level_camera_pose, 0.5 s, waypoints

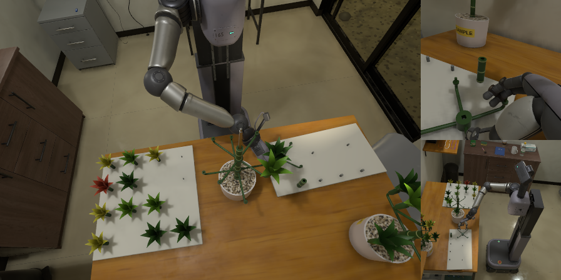R 182 742 316, 63 77 13, 21 0 -98, 42, tips 12 12 105, 20 66 106, 5 66 105, -8 34 55. Base. Camera 807, -8 88 47, 100 9 0
R546686329563577513521500402042t500500500i500500500m500500500r500500500 B500500500

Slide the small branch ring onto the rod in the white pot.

R553695330563576513521500402042
